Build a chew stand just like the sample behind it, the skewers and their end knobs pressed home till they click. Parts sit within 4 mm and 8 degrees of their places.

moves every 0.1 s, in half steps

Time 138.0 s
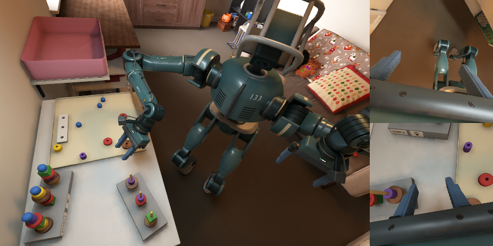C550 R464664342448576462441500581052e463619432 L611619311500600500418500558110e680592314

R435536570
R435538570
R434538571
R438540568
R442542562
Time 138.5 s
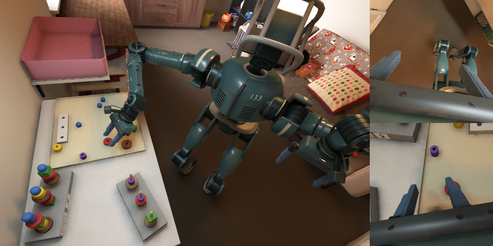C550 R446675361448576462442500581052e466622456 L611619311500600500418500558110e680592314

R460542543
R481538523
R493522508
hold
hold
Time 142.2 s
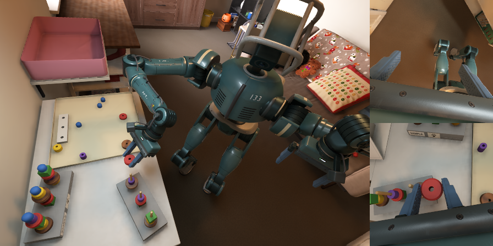C550 R477653325448577463442500581039e468614411 L611619311501600500418500558110e680591314

R564474428
R564486428499498502500
R562496425
R564504426
R564510426
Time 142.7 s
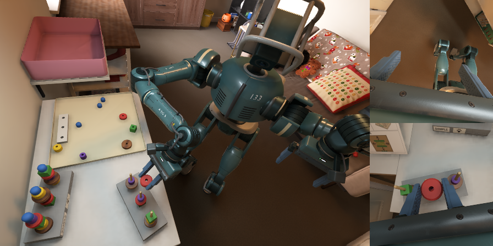C550 R495650305448576463441499581039e482612387 L611619311501600500418500558110e681591314

R564512428
R553510439
R539506455
R521502474
R508502490
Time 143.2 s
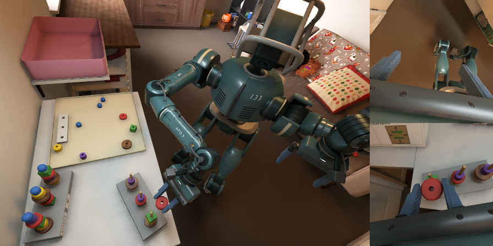C550 R508652291448576463441499581039e496613374 L611619311501600500418500558110e681591314

hold
hold
hold
R482502487
R464504476
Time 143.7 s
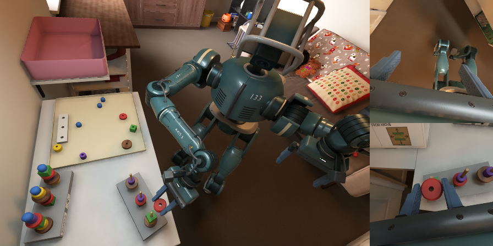C550 R505652289448576462441500581039e496613374 L611619311500600500418500558110e681591314

R464504476
R475504482
R486506491
R495510496
R498512499
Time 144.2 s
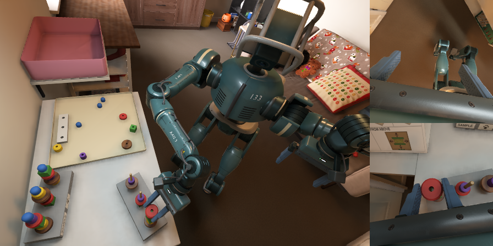C550 R501654285448576462441500581039e497615374 L611619311500600500418500558110e681591314

R500518500
R500538500
R500556500
R499552502
R500536500e499510502
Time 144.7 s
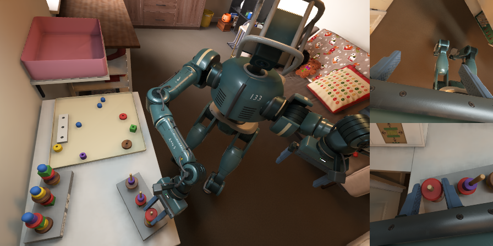C550 R501666285448576462441500581039e497620374 L611619311500600500418500558110e681591314

R502518501
R502504501
hold
hold
R500500500500500500521
hold
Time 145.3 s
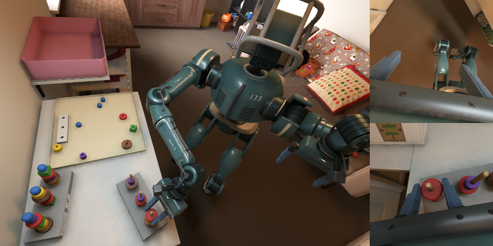C550 R501667285448576462441500581044e497620374 L611619311500600500418500558110e680591314

hold
hold
R500498500
R508478507
R517456517
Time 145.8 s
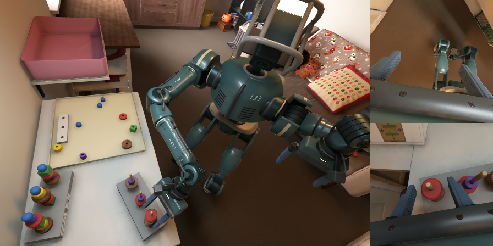C550 R502665286448576462441500581060e496619374 L611619311500600500418500558110e680591314

R518444532500498500500
R509446550500496500500
R485476567500492500500
R467508577501488498500
R454524581503488499500
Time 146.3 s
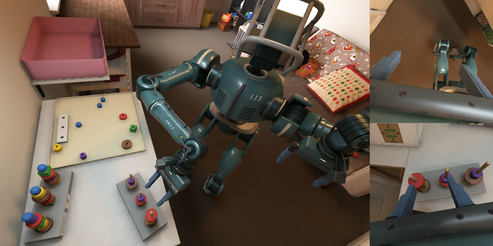C550 R500656301450576458436500577060e484615385 L611619311500600500418500558110e680591314

R452528582502488501500
R454528581500488500500
R454528581501488498500
R454528581503488499500
R454528581502488501500
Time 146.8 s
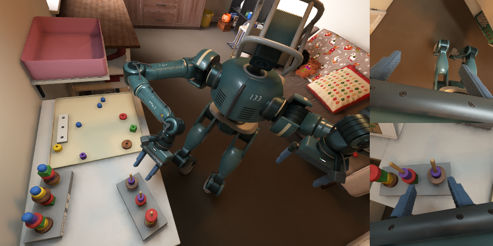C550 R487664323456576453427500569060e468619410 L611619311500600500418500558110e680591314

R454526581500488500500e473502605
R454526581500488500500
R455526579501488498500
R455526579501488498500
R455526579502488501500
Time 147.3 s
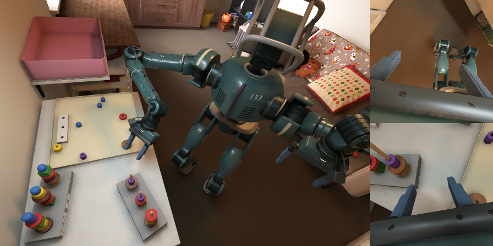C550 R474671346462576448420500560060e463620442 L611619311500600500418500558110e681591314

R455526579502488501500
R456530575500490500500
R460536571500490500500
R473536548
R487532523500498500500
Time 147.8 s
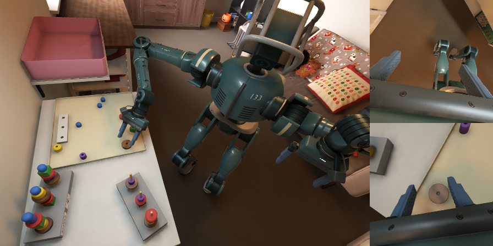C550 R464679364466576445415500552060e469621467 L611619311500600500418500558110e681591314

R495520509500498500500
hold
R500500500
hold
R501504498
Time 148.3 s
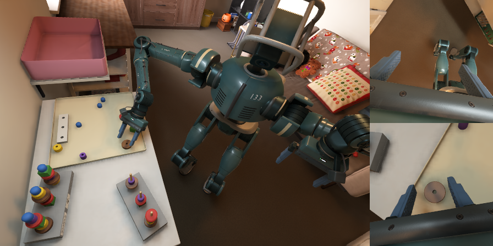C550 R463682366467576445414500551060e470621468 L611619311500600500418500558110e681591314

R500518500
R499532502
R499536502
R500534500
R500526500
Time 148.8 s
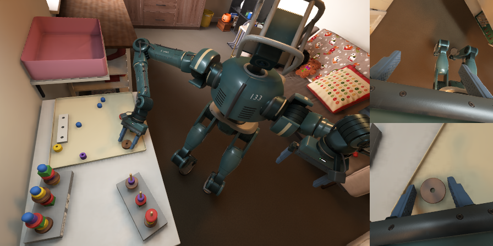C550 R463691366467576445414500551060e469623466 L611619311500600500418500558110e681591314

R500516500
hold
R500502500
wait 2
R500502500500500500460
R500502500500500500460
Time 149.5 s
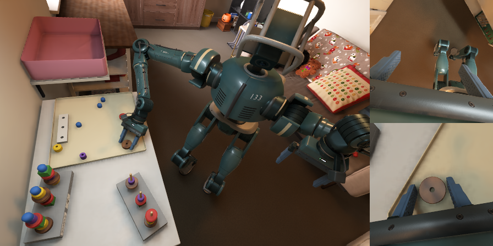C550 R463692366467576444414500551051e469623465 L611619311500600500418500558110e681591314

R500502500500500500460
R500502500501500498460
R499502502500500500490
R500502500500500500490
R500488500500500500490
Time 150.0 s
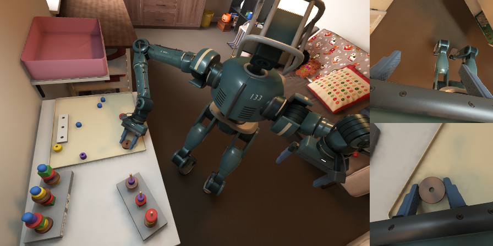C550 R463692366467576444414500551046e469623465 L611619311500600500418500558110e681591314

R500462500
R504438491500502500500
R514426475500506500500
R524432453500508500500
R536450434502512501500e472492410
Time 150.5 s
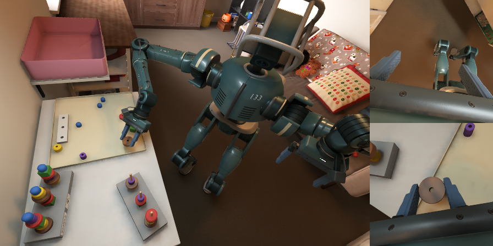C550 R467675358464576446417500555045e467621462 L611619311500600500418500558110e681591314

R542462424502516501500
R545466421500516500500
R547466421498514499500
R545466421500514500500
R543466420500516500500
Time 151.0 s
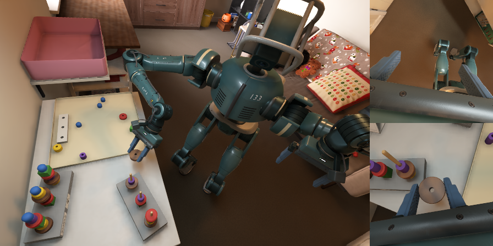C550 R480666337457577452426500567045e464619430 L611619311501600500418500558110e680591314

R545466421499516502500
R544466423499514502500
R544466423500514500500
R544466423500514500500
R544466423497514501500
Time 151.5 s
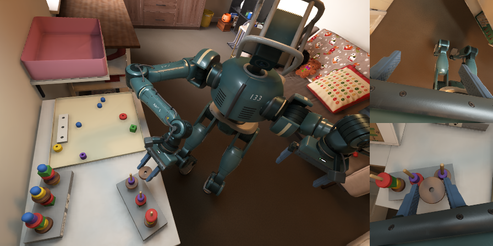C550 R493656315450577459436500577045e473616400 L611619311501600500418500558110e680591314

R537472435497512501500e547480428
R528480455500508500500
R516488474500506500500
R506496489
hold
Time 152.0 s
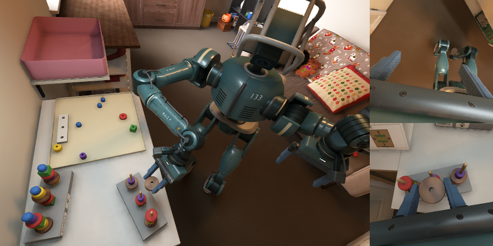C550 R498652306448576462441500581045e482613387 L611619311501600500418500558110e681591314

hold
R478502485
R459504472
R459504472
R472504479
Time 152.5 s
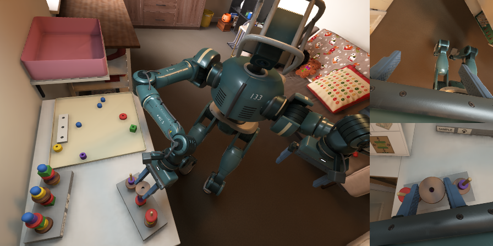C550 R491653301448577462441500581045e482613387 L611619311500600500418500558110e681591314

R485506488
R494508498
R500512500
R500520500
R500540500
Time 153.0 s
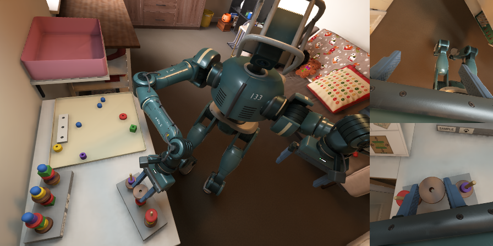C550 R489657300448576462441500581045e482615387 L611619311500600500418500558110e681591314

R499556502
R499552502
R500536500
R500518500
hold
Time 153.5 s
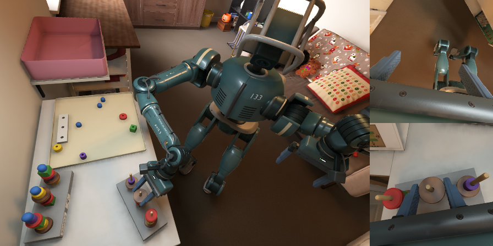C550 R489667300448576462441500581045e482621387 L611619311500600500418500558110e681591314

hold
R500500500500500500512
hold
hold
hold
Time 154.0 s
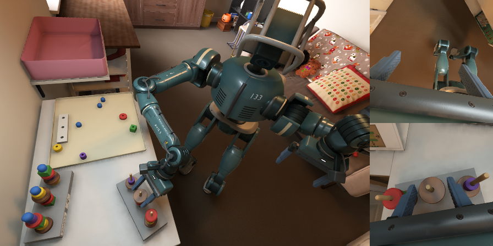C550 R489667300448576462441500581057e482621387 L611619311500600500418500558110e681591314

R502496501
R511476506
R518456515
R519444535
R512446554500498500500
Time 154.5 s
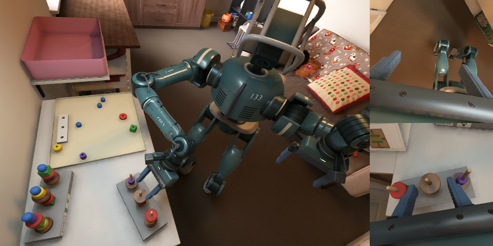C550 R493657306448576462441500581057e481617388 L611619311500600500418500558110e681591314

R490470571e463480552
R472502586501498498500e453496574
R463518591e453508585
R462522590502498501500e458510589
R462524590502498501500e465508592
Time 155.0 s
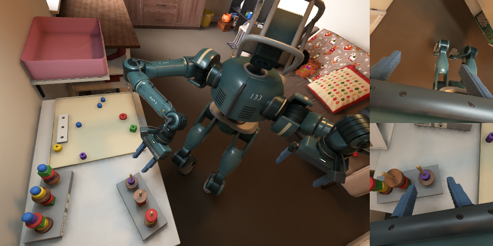C550 R486658327448576460439500579057e469616409 L611619311500600500418500558110e681591314

R459522591501498498500
R459522591501498498500
R462522590502498501500
R462522588502498501500
R462522590500498500500
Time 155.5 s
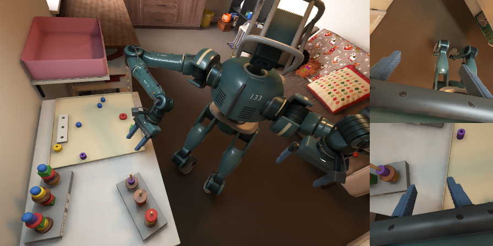C550 R473664354450576459437500578057e463618438 L611619311500600500418500558110e681591314

R462522590500498500500
R462522590
R462520588501496498500
R462520588
R462520588500498500500
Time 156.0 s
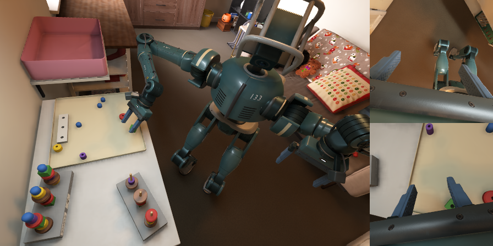C550 R464670377451576458435500576057e471619472 L611619311500600500418500558110e681591314

R462520590502498501500
R462520590500498500500
R462522588500498500500e575488584
R464526585500498500500e573492568
R467530577500498500500e562486551
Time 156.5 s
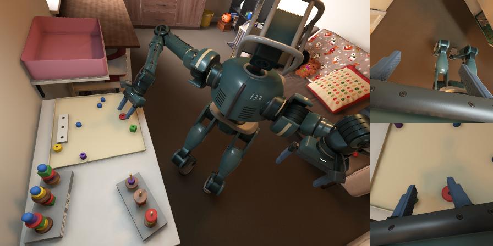C550 R452677403452576457433500575057e491616497 L611619311500600500418500558110e681591314

R476532553e536488529
R488534527e512500509
R496522511
R499506504500500500500
hold
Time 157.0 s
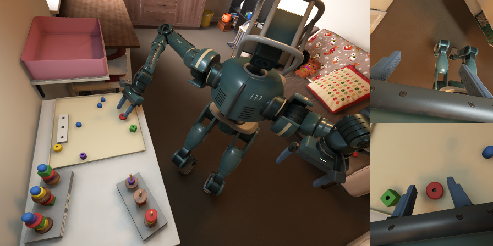C550 R450682409452576457433500574057e496614501 L611619311500600500418500558110e681591314

hold
R498516499500500500495
R496534499
R496538499
R498534499
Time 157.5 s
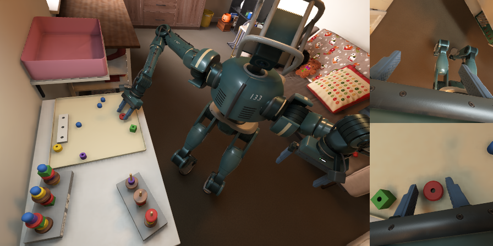C550 R449688409452576457433500574052e494615499 L611619311500600500418500558110e681591314

R500526500
R500516500
hold
R502502501
hold
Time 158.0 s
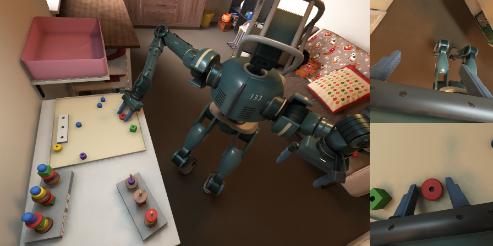C550 R449692409452576457433500574053e492616498 L611619311500600500418500558110e681591314

R500500500
R500500500500500500460
R500500500500500500460
R500500500500500500460
R500500500500500500460
hold
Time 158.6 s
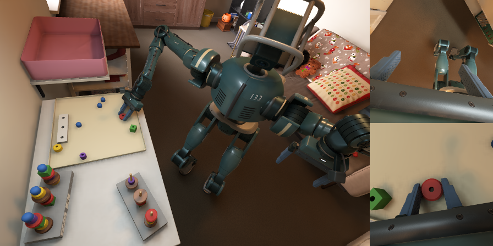C550 R449692409452576457433500574038e492616498 L611619311500600500418500558110e681591314

hold
R500496500
R500474500
R501450496e518496513
R508434479
R516430459500502500500
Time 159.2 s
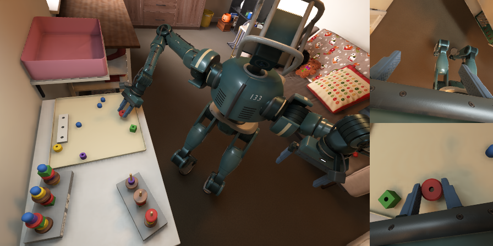C550 R450682407452576457433500574038e494615499 L611619311500600500418500558110e681591314

R524446436
R533464418500502500500
R536472411500504500500
R536474411
R536474411500502500500
